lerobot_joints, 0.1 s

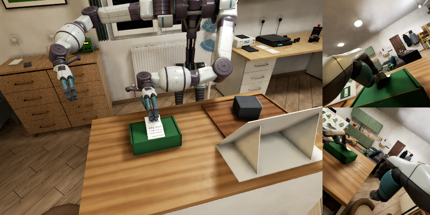R joints 117 97 -124 90 139 -34 -64, 564 -678 182, 30 15 -94, 86 38 34, 50, tips 22 23 153, 30 93 155, 6 93 155. L joints 59 -7 -83 79 -32 -101 95, 694 -268 122, 69 16 -71, -65 -29 -70, 0, tips 19 -49 152, 28 -62 153, 6 -67 154. Torso joints 563. Base. Camera 1350 -187 640, -82 -4 -57, -1 100 -5
{"right_j1.pos": 117.5, "right_j2.pos": 97.2, "right_j3.pos": -123.9, "right_j4.pos": 89.7, "right_j5.pos": 138.9, "right_j6.pos": -33.7, "right_j7.pos": -63.8, "right_grip.pos": 42, "right_thumb_x.pos": 21.6, "right_thumb_y.pos": 22.8, "right_thumb_z.pos": 153.4, "right_index_x.pos": 29.7, "right_index_y.pos": 93.0, "right_index_z.pos": 154.6, "right_middle_x.pos": 6.1, "right_middle_y.pos": 93.3, "right_middle_z.pos": 154.8, "left_j1.pos": 59.0, "left_j2.pos": -7.0, "left_j3.pos": -83.3, "left_j4.pos": 78.8, "left_j5.pos": -32.2, "left_j6.pos": -100.8, "left_j7.pos": 94.7, "left_grip.pos": 0, "left_thumb_x.pos": 18.9, "left_thumb_y.pos": -48.9, "left_thumb_z.pos": 152.5, "left_index_x.pos": 27.9, "left_index_y.pos": -61.8, "left_index_z.pos": 153.3, "left_middle_x.pos": 6.2, "left_middle_y.pos": -66.6, "left_middle_z.pos": 154.3, "t1.pos": 562.9, "forward.pos": 0.0, "left.pos": 0.0, "turn_left.pos": 0.0}

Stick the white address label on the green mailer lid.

{"right_j1.pos": 117.5, "right_j2.pos": 97.3, "right_j3.pos": -123.9, "right_j4.pos": 89.7, "right_j5.pos": 138.9, "right_j6.pos": -33.8, "right_j7.pos": -63.7, "right_grip.pos": 42, "right_thumb_x.pos": 21.6, "right_thumb_y.pos": 22.6, "right_thumb_z.pos": 153.4, "right_index_x.pos": 29.8, "right_index_y.pos": 92.4, "right_index_z.pos": 154.6, "right_middle_x.pos": 6.1, "right_middle_y.pos": 93.4, "right_middle_z.pos": 154.7, "left_j1.pos": 61.1, "left_j2.pos": -5.8, "left_j3.pos": -82.7, "left_j4.pos": 81.0, "left_j5.pos": -22.5, "left_j6.pos": -99.6, "left_j7.pos": 92.2, "left_grip.pos": 0, "left_thumb_x.pos": 28.8, "left_thumb_y.pos": -75.0, "left_thumb_z.pos": 142.4, "left_index_x.pos": 28.6, "left_index_y.pos": -44.3, "left_index_z.pos": 144.6, "left_middle_x.pos": 6.6, "left_middle_y.pos": -56.8, "left_middle_z.pos": 149.4, "t1.pos": 562.6, "forward.pos": 0.0, "left.pos": 0.0, "turn_left.pos": 0.0}
